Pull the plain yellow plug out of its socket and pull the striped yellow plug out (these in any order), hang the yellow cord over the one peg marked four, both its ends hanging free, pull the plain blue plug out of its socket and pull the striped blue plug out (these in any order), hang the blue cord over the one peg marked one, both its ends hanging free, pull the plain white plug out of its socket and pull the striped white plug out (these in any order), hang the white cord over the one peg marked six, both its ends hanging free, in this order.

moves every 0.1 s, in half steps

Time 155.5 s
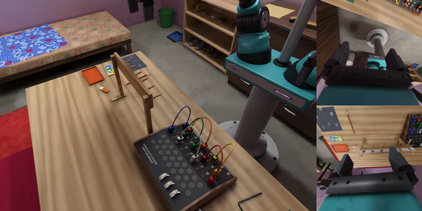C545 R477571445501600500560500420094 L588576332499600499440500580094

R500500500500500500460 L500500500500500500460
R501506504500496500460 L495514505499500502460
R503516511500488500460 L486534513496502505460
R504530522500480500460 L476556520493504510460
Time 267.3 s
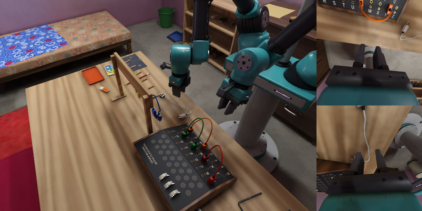C545 R514654422500600501558500581032 L553634374473595485451500587024

R510512472
hold
hold
R500500500
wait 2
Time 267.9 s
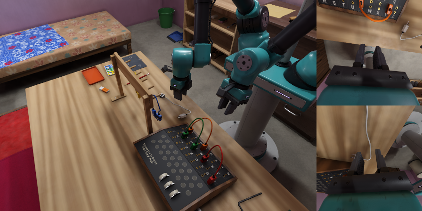C545 R515655419500600500558500581032 L553634374473595485451500587024

R502526501500498500500
R502554501
R501566502
R501562502
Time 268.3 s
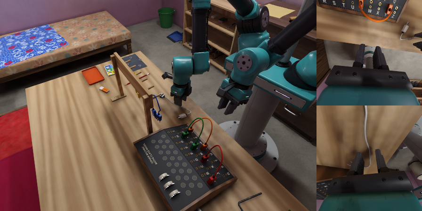C545 R516666419500600500558500582032 L553634374473595485451500587024

R502548501
R500532500
R500516500
R500506500
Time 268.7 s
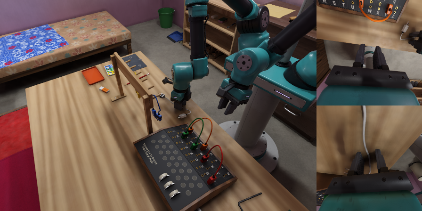C545 R516672419500600500558500582032 L553634374473595485451500587024

hold
R500500500500500500468
hold
hold
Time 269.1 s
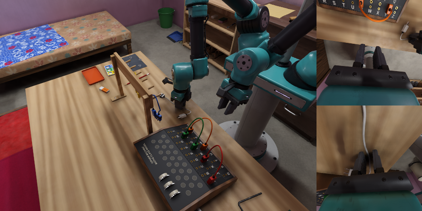C545 R516672419500600500558500582015 L553634374473595485451500587024

hold
hold
hold
R500496500
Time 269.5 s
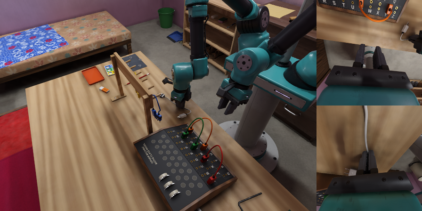C545 R516672419500600500558500582003 L553634374473595485451500587024

R500474500
R500446500
R500426500
R498420501
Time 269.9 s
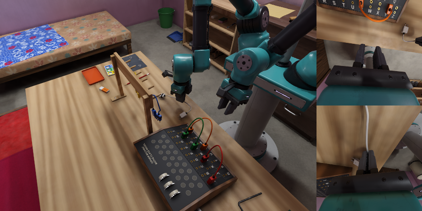C545 R516660420500600500558500582003 L553634374473595485451500587024

R490418507498504501500
R480418513498506501500
R466426524497508503500
R453438533496512505500
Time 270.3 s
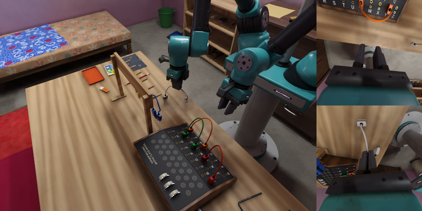C545 R510643423498600497562503579003 L553634374473595485451500587024

R443448540494516507500
R438456543494516507500
R433462546493516509500
R436464544493516509500
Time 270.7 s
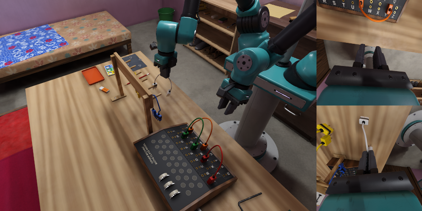C545 R496633433492599493571511570003 L553634374473595485451500587024

R436462544493518509500
R433462546493518509500
R436464544493516509500
R436462544493516509500
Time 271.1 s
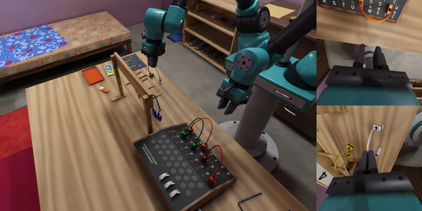C545 R482625443485598489578519559003 L553634374473595485451500587024

R438462545493516509500
R438464545493516509500
R448470535494514507500
R462478525497510503500
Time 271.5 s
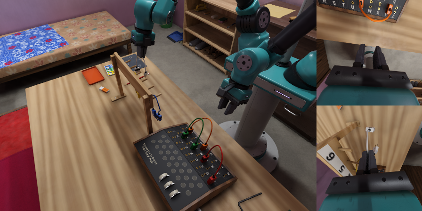C545 R470618451478597487583525550003 L553634374473595485451500587024

R479488515498506501500
hold
R500500500
hold
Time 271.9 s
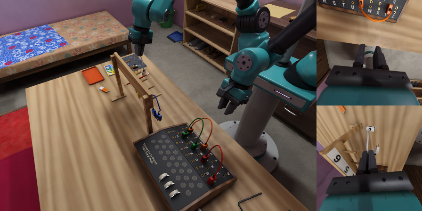C545 R468617452478597487584526548003 L553634374473595485451500587024

hold
hold
hold
hold
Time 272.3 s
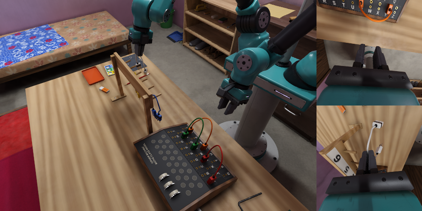C545 R468617452478597487584526548003 L553634374473595485451500587024

hold
hold
hold
hold
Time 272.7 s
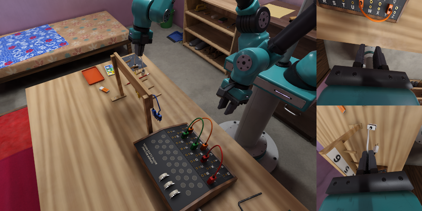C545 R468617452478597487584526548003 L553634374473595485451500587024

hold
hold
hold
hold
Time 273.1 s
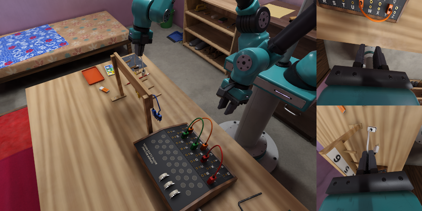C545 R468617452478597487584526548003 L553634374473595485451500587024

hold
hold
hold
hold
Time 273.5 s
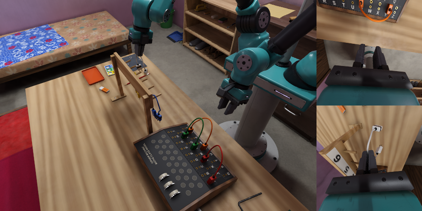C545 R468617452478597487584526548003 L553634374473595485451500587024

hold
hold
hold
hold
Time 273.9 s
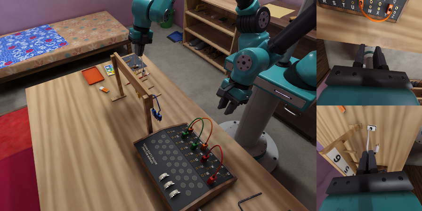C545 R468617452478597487584526548003 L553634374473595485451500587024

hold
hold
hold
hold
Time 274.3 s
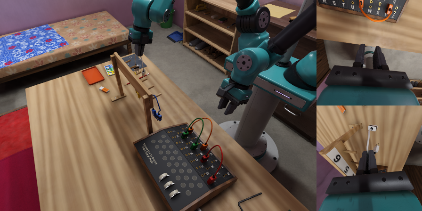C545 R468617452478597487584526548003 L553634374473595485451500587024

hold
hold
hold
hold
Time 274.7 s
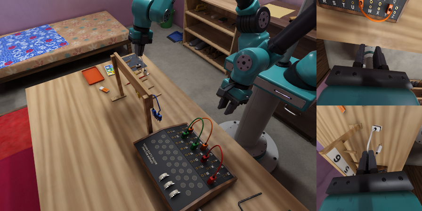C545 R468617452478597487584526548003 L553634374473595485451500587024

hold
hold
hold
hold
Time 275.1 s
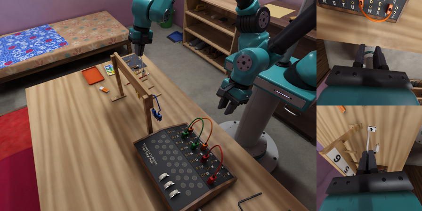C545 R468617452478597487584526548003 L553634374473595485451500587024

hold
hold
hold
hold
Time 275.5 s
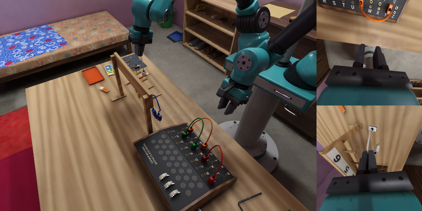C545 R468617452478597487584526548003 L553634374473595485451500587024

hold
R484500491507500504500
R466502482512500508500
R458506478512500508500
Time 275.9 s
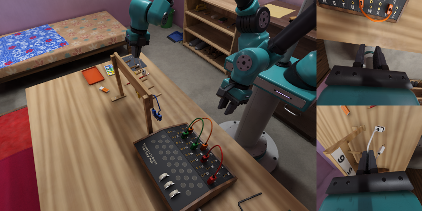C545 R463617450475596492583526550003 L553634374473595485451500587024

R458504480510500507500
R462504481509500507500
R466504482
R469506483
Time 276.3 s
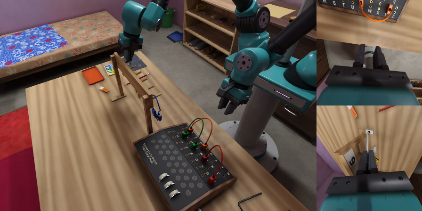C545 R455618446472596497582526551003 L553634374473595485451500587024

R473506484
R484504489
hold
hold
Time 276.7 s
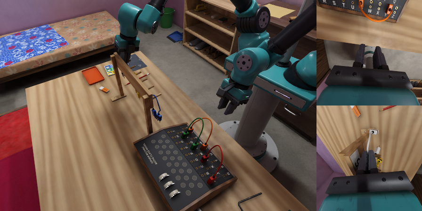C545 R453619444472596497582526551003 L553634374473595485451500587024

hold
R500500500500500500512
hold
hold
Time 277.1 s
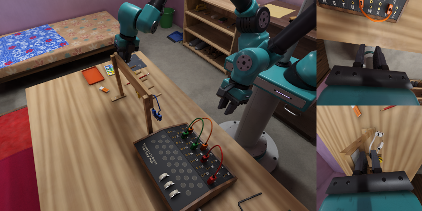C545 R452619444471596497582526551014 L553634374473595485451500587024

hold
hold
R507488504
R517466507
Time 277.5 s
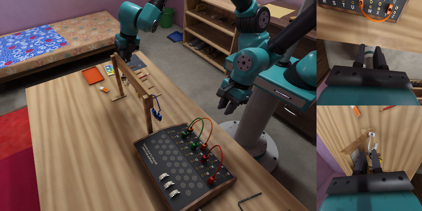C545 R453617445471596497582526551015 L553634374473595485451500587024

R534458514
R553472527
R572484541
R582492548500500500535
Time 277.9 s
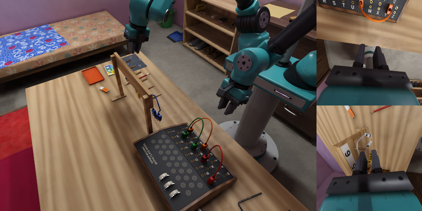C545 R466611451471596497582526551016 L553634374473595485451500587024

R585496551
R581498550
R569498542501500498500
R551500533
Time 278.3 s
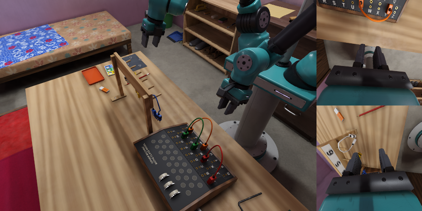C545 R483610461471596497582526551050 L552634374473595485451500587024

R530500519
hold
R502500501
hold
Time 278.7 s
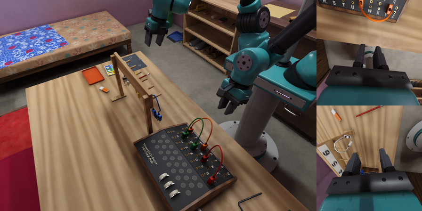C545 R485610463472596497582526551050 L553634374473595485451500587024

hold
hold
hold
hold
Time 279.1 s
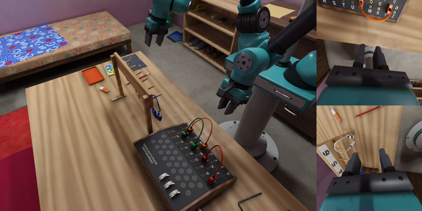C545 R485610463472596497582526551050 L553634374473595485451500587024

hold
hold
hold
hold
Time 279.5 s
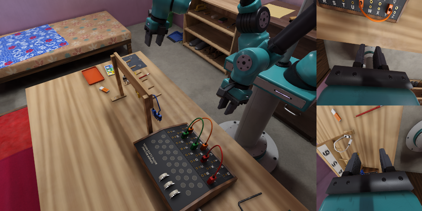C545 R485610463472596497582526551050 L553634374473595485451500587024

hold
hold
hold
hold
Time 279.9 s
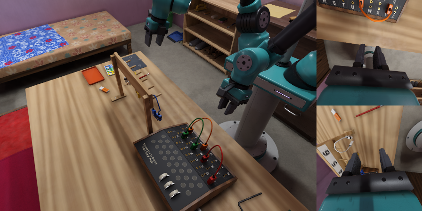C545 R485610463472596497582526551050 L553634374473595485451500587024

hold
hold
hold
hold
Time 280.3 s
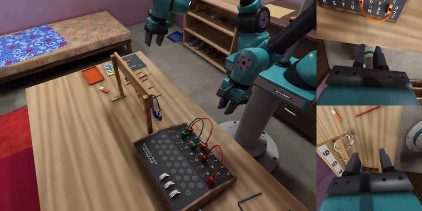C545 R485610463472596497582526551050 L553634374473595485451500587024

hold
hold
hold
hold
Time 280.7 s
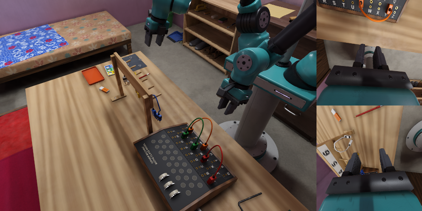C545 R485610463472596497582526551050 L553634374473595485451500587024

hold
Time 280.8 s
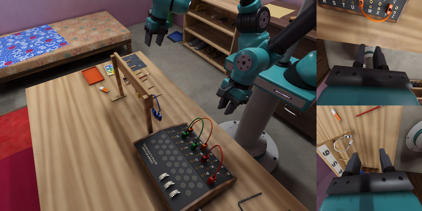C545 R485610463472596497582526551050 L553634374473595485451500587024

hold
hold
hold
hold
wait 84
done
